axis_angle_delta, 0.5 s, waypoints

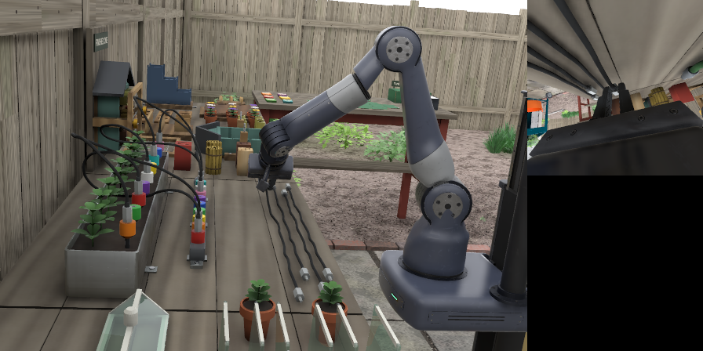R 452 -235 40, 0 -70 -71, 100 -1 1, 15. Base. Camera 626 1259 472, -11 -96 -26, -99 9 7

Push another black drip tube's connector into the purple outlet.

position: 2.4 4.6 5.3; rotation: 0.64 -0.55 -0.53 23.3; gripper: 0.0
base: 0.0 0.0 0.0
